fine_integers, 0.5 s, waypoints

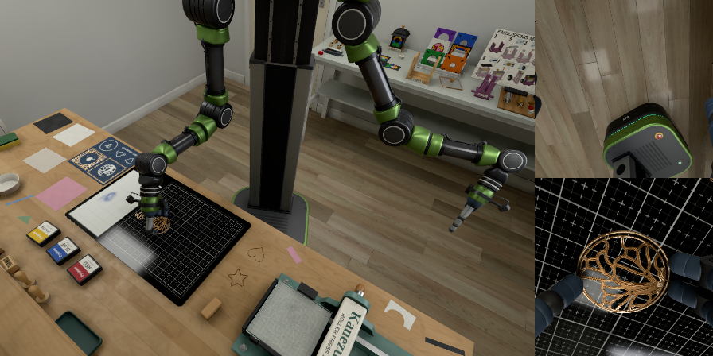R 483 -343 17, 0 -1 -100, -100 -8 0, 64, tips 0 -40 139, 12 41 140, -12 41 140. L 310 716 86, 1 1 -100, 76 -65 0, 126, tips 0 75 145, 12 -74 147, -12 -74 147. Base. Camera 1044 96 898, -70 -8 -71, -15 99 4
48305,-34314,1674,23034,-21302,79,6377,0,-3992,13915,1151,4102,14022,-1152,4089,14007,31045,71632,8618,-28456,-13219,-237,12610,0,7519,14543,1152,-7409,14653,-1151,-7409,14653,0,0,0

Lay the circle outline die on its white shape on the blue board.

48252,-34319,900,23039,-21293,37,4329,0,-3258,13380,1152,3239,13553,-1152,3280,13547,31147,71586,8661,-28448,-13217,-222,12610,0,7520,14542,1151,-7410,14652,-1152,-7410,14652,5,9,5
